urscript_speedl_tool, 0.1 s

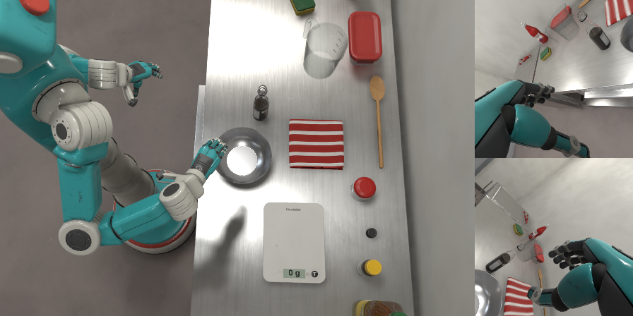R -67 938 303, 22 88 42, 41 -47 78, 40, tips 10 6 82, 14 56 83, 3 56 83, -8 56 80, -18 59 72. L -231 991 499, 0 100 0, -73 0 -68, 63, tips 10 8 81, 14 -69 82, 3 -70 83, -8 -70 80, -19 -69 68. Camera 2162, -1 95 30, 100 1 0

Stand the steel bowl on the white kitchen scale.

speedl(in_tool([0.001, -0.053, 0.094, 0.00, 0.00, 0.00]), a=5) # right
rq_move(96) # right
set_thumb([0.000, 0.000, 0.000]) # right
set_index([0.000, 0.000, 0.000]) # right
set_middle([0.000, 0.000, 0.000]) # right
set_ring([0.000, 0.000, 0.000]) # right
set_little([0.000, 0.000, 0.000]) # right
speedl(in_tool([0.000, 0.002, 0.106, 0.00, 0.00, 0.00]), a=5) # left
rq_move(0) # left
set_thumb([0.000, 0.000, 0.000]) # left
set_index([0.000, 0.000, 0.000]) # left
set_middle([0.000, 0.000, 0.000]) # left
set_ring([0.000, 0.000, 0.000]) # left
set_little([0.000, 0.000, 0.000]) # left
